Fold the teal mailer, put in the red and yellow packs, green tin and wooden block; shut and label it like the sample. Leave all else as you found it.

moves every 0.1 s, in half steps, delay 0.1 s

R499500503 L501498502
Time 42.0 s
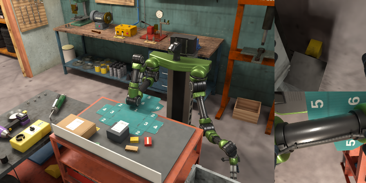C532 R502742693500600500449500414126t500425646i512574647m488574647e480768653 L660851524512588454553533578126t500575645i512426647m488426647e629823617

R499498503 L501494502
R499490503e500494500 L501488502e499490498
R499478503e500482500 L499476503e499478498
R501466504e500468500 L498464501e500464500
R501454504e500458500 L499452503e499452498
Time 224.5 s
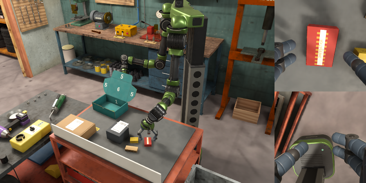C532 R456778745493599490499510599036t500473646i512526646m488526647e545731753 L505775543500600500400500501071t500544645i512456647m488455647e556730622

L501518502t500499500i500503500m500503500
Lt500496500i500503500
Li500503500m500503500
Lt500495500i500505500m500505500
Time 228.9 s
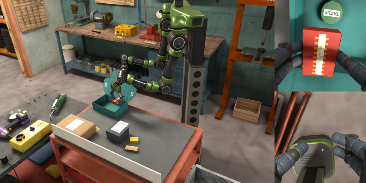C532 R456778745493599490499510599036t500473646i512526646m488526647e545731753 L447757640500600499418501558044t500530645i512469646m488469646e544730638

L500590521
L508596512
L508580506
L506562505
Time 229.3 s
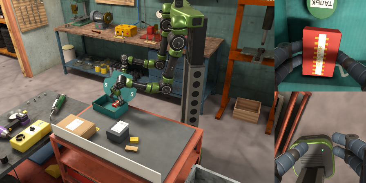C532 R456778745493599490499510599036t500473646i512526646m488526647e545731753 L446770644500600500420500560044t500530645i512469646m488469646e545731639

L503546501
L502536499
L502524499
hold
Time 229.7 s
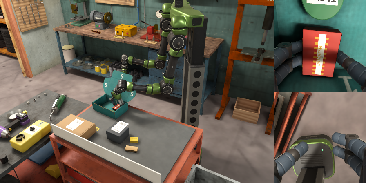C532 R456778745493599490499510599036t500473646i512526646m488526647e545731753 L447778645500600500420500560044t500530645i512469646m488469646e547731639

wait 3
Lt500496499i500504499m500504499
Lt500501500i500501500m500501500
Lt500502500i500498500m500498500
Lt500502500i500497500m500497500
Lt500503500i500496500m500496500
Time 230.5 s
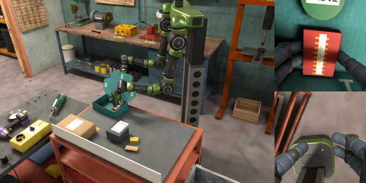C532 R456778745493599490499510599036t500473646i512526646m488526647e545731753 L447779645500600500420500560047t500532645i512468646m488468646e547731639

Lt500507500i500494500m500494500
Li500496500m500496500
hold
hold
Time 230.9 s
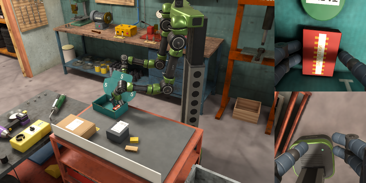C532 R456778745493599490499510599036t500473646i512526646m488526647e545731753 L447779645500600500420500560058t500538645i512463646m488463646e547731639

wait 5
L502488499
L502466499
L499440498
L499418496
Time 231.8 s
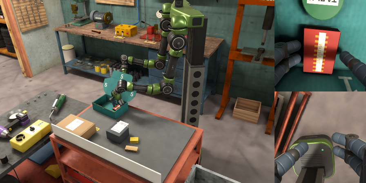C532 R456778745493599490499510599036t500473646i512526646m488526647e545731753 L447777645500600500420500560059t500539645i512463646m488463646e547731639

L496406493
L494398489
L494412489
L498442492
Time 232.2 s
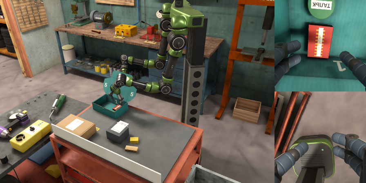C532 R456778745493599490499510599036t500473646i512526646m488526647e545731753 L446762643499600500420500560059t500539645i512463646m488463646e544730639

hold
hold
hold
hold
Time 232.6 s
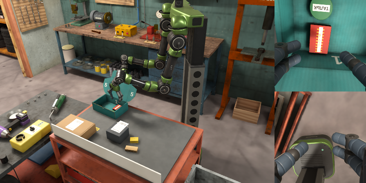C532 R456778745493599490499510599036t500473646i512526646m488526647e545731753 L445757643500600500420500560059t500539645i512463646m488463646e541730638

L514488466474524517500
L529480432445548532500t500501500i500499500m500499500
L542474403422568544500
L547472391411574543500
L550474386405578539500
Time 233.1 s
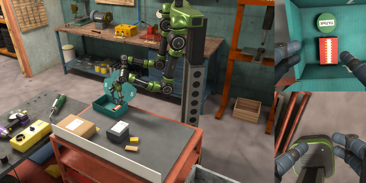C532 R456778745493599490499510599036t500473646i512526646m488526647e545731753 L448755634485597480433505574060t500539645i512462646m488462646e549731639

L548476382403580533500t500501500i500498500m500499500
L547480378402580527500
L547482376400580521500m500499500
L548486375400580515500
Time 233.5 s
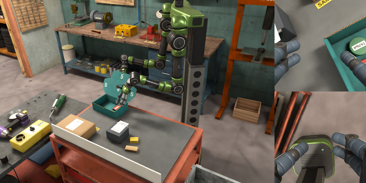C532 R456778745493599489499510599036t500473646i512526646m488526647e545731753 L455751615451571450464537586061t500540645i512461646m488462646e569732641

L549490377400580509500
L548492380402580502500
L545496379400578496500t500501500m500499500
L545498377400580490500
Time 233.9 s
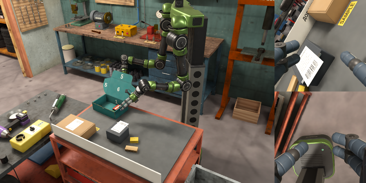C532 R456778745493599489499510599036t500473646i512526646m488526647e545731753 L461748594424538448495577563062t500540645i512461646m488461646e581730649

L544502375400580484500
L543504373400582475500
L542506375400582469500t500501500i500499500m500498500
L540508376402582462500
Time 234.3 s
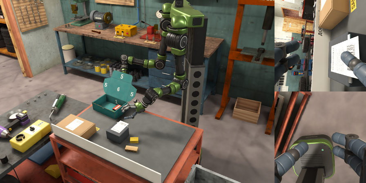C532 R456778745493599489499510599036t500473646i512526646m488526647e544731753 L467748575407521471518598511063t500541645i512461646m488461646e574731652

L539512378404582457500
L536514383408584449500
L534518388411584444500t500501500i500498500
L531522394413582438500
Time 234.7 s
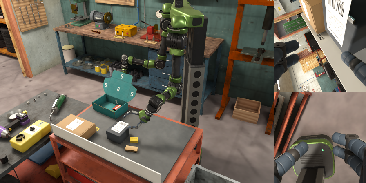C532 R456778745493599490499510599036t500473646i512526646m488526647e545731753 L473750556406533501529582450065t500541645i512460646m488459646e562732639

L527526399417582432500
L524530404420582427500
L520534412424582421500
L516540419430582418500
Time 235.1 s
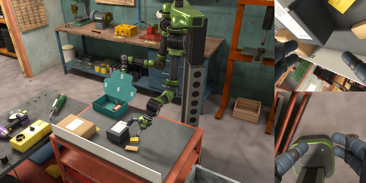C532 R456778745493599490499510599036t500473646i512526646m488526647e545731753 L478755540428568516517540410066t500542645i512459646m488459646e554730621

L510544427435580414500
L506534448451560432500
L505520471471536457500
hold
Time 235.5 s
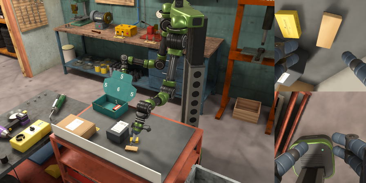C532 R456778745493599490499510599036t500473646i512526646m488526647e545731753 L481762528472596508484504401066t500542645i512458646m488459646e545726612

hold
hold
hold
hold
